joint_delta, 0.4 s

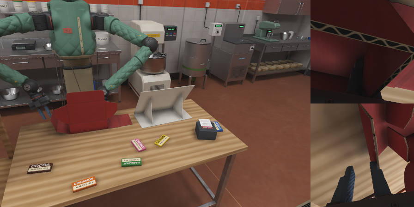R joints 83 56 -117 113 52 -37 83, 715 -247 111, 38 30 -88, 6 94 34, 27. L joints 80 34 -120 102 45 -54 89, 748 116 21, 37 -2 -93, 4 100 0, 3. Torso joints 852. Base. Camera 1964 -64 841, -80 36 -48, 38 92 6

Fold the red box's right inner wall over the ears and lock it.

R530410497511492364565564 L496500501501487505506497 B500500500
